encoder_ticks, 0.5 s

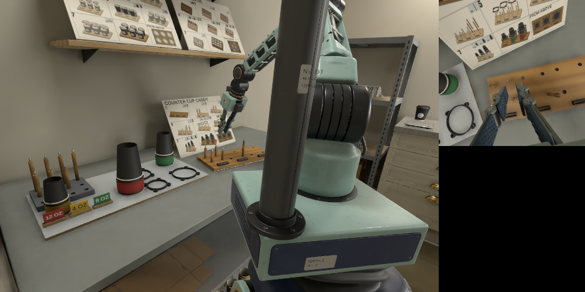R joints 24 46 40 92 -35 31 2, 672 81 163, 36 19 -91, 44 -90 -1, 21. Torso joints 393. Camera -369 276 445, 93 -16 -33, -16 -99 4
2324,2576,2504,3091,1648,2400,2070,21,393

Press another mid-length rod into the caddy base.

2175,2517,2464,3168,1604,2362,2243,21,394
